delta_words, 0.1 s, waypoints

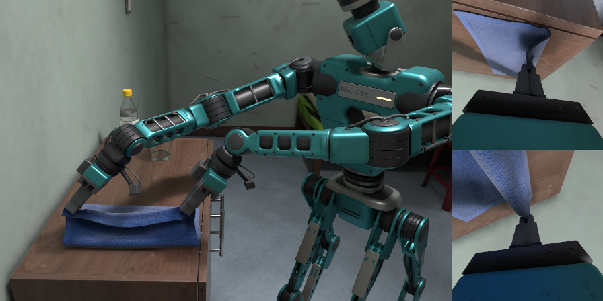R -347 523 821, -64 75 -19, -1 -25 -97, 4. L -77 520 823, -58 81 -2, 4 0 -100, 5. Camera 619, 1 41 91, 100 -3 0

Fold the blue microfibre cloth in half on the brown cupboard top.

R right 4 down 28 away 30 tipnear 4 cw 3 tipright 2 close 4 L down 27 away 30 tipleft 5 open 1
